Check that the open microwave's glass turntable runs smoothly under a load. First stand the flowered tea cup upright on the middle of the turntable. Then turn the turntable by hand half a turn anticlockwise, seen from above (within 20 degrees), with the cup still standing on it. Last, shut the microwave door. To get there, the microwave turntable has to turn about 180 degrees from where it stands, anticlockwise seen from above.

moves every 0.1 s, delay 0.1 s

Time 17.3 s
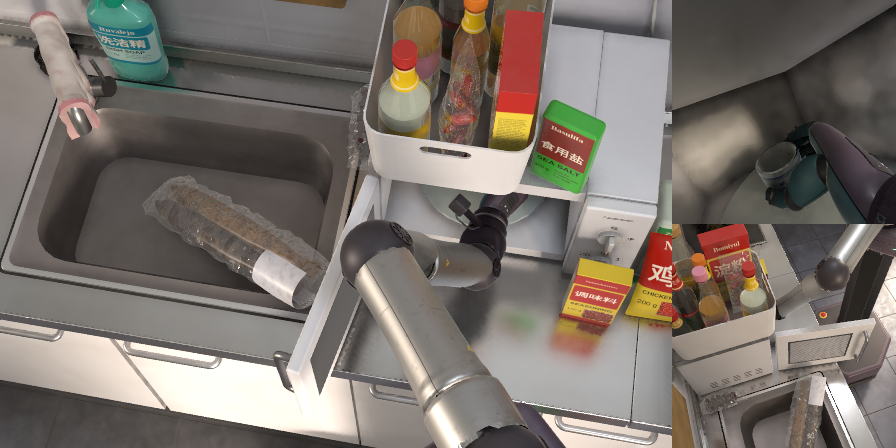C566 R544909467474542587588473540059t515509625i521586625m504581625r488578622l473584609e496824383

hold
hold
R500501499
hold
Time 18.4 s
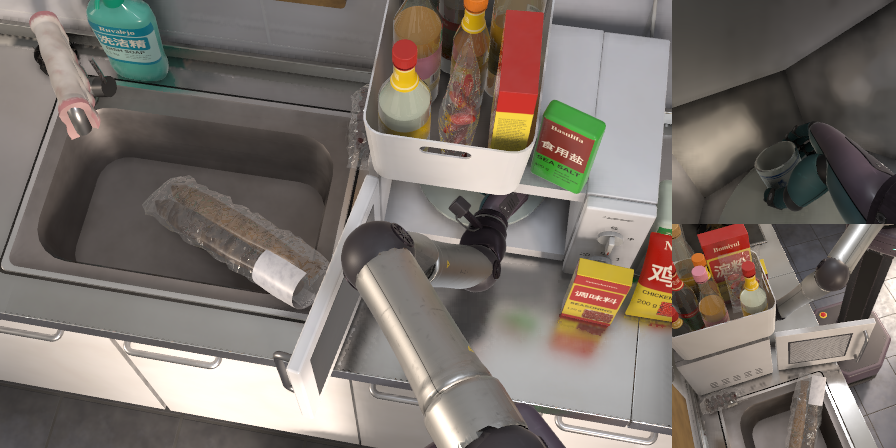C566 R544910466474542587588473540071t516504625i521592626m504588626r488585622l472590609e496824383

R501498496t499491500i500507500m500511500r500514500
R501498494l500504498
R504497487i500499500
R506496478
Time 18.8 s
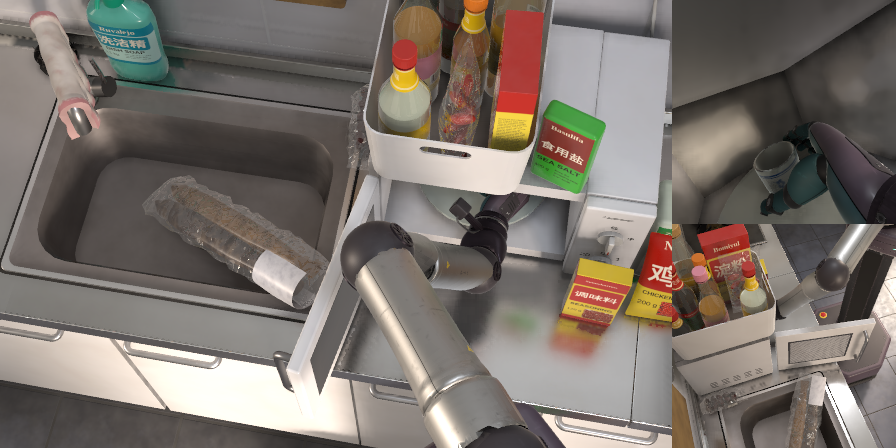C566 R544910465474542587588473540089t515495625i521599626m504598626r488599622l473596606e496824383

R508493468499498498500e489499495
R507492463499497494500
R502491465497494489500
R497493470496492484500
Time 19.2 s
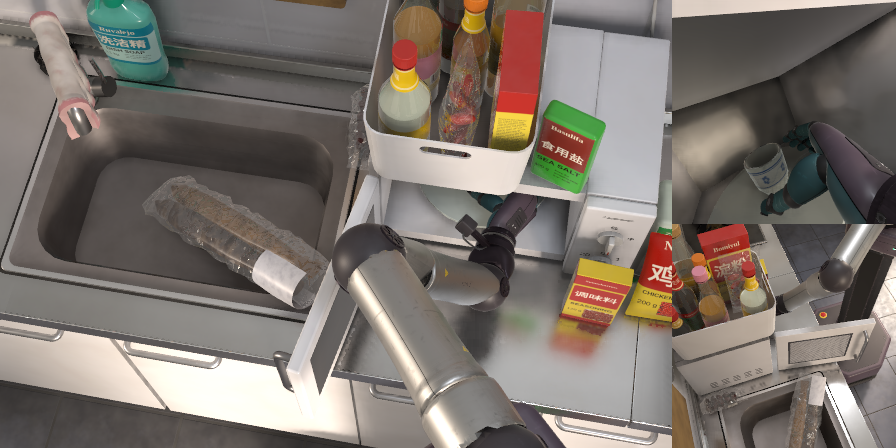C566 R546908456474544586586470541088t515495625i521598626m504598626r488599622l473597606e493823382

R493493476496490481500
R491494479496490480500
R491494482496490481500
R491495483496491483500
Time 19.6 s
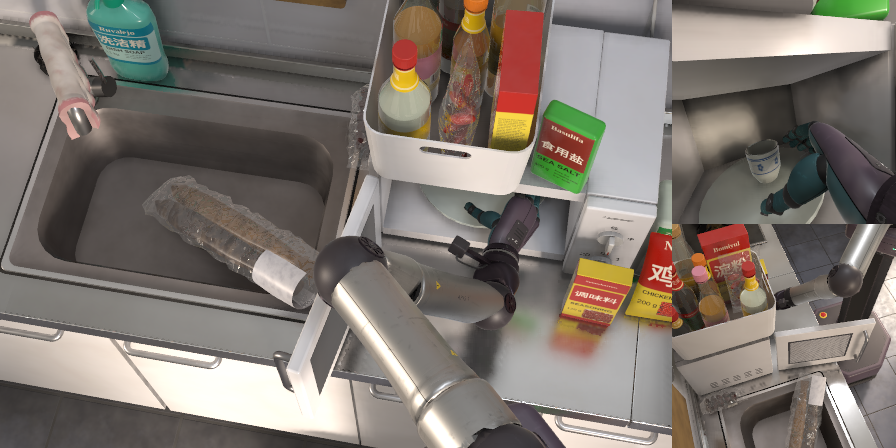C566 R544906448475553581574457551088t515495625i521598626m504598626r488599622l473598606e487825378

R493495486496493486500
R494496488497494488500
R496497492498496492500
hold
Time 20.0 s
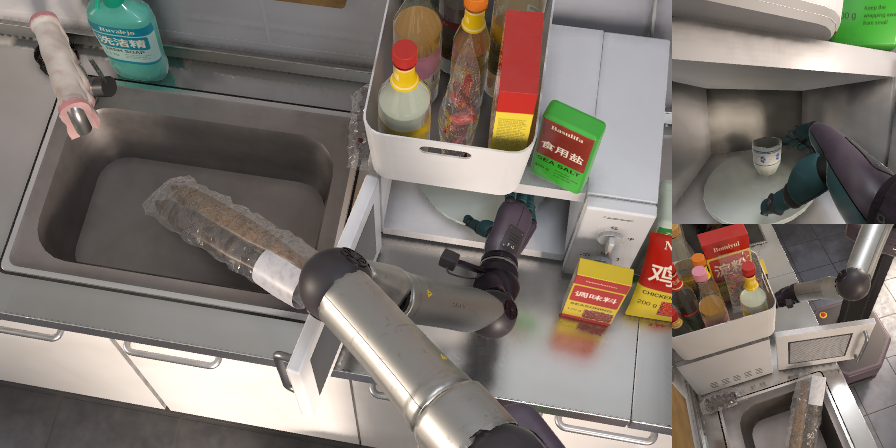C566 R542905443478561576562448559088t515495625i521598626m504598626r488599622l473598606e482826375

R500499498
hold
hold
Rt505503501i500503499m500501500
Rt533523500i501513496m500510499r500503499
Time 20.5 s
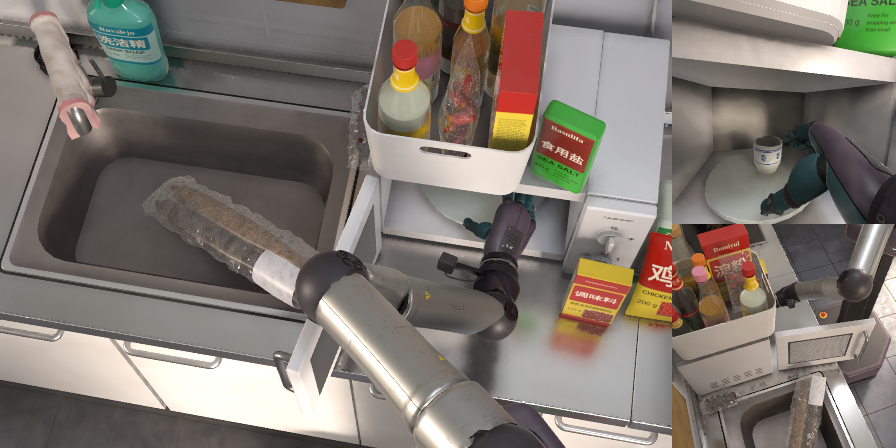C566 R541905443478562576560447560088t515495625i521598625m504598626r488599622l472598606e481826374

Rt555550487i503531485m500523498r499512497l497506497
Rt550574467i505538476m500540487r497532487l493514491
Rt514580454m500541479r496538480l490520485
Rt489558463i502512489m501523486r496528482l491518483
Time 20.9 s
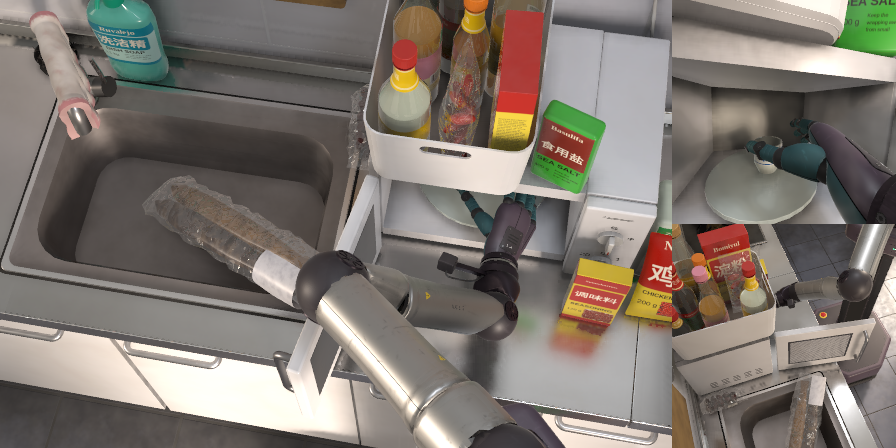C566 R542905443478562576560447560062t578557603i525635606m504633618r486623614l468607601e481826374

Rt480531481i501503496m501510491r498513489l494511489
Rt489509496i499498502m500502498
Rt495495506i494477518m499480513r500495505l499500499
Rt493480512i490445528m499432517r502450521l502479513
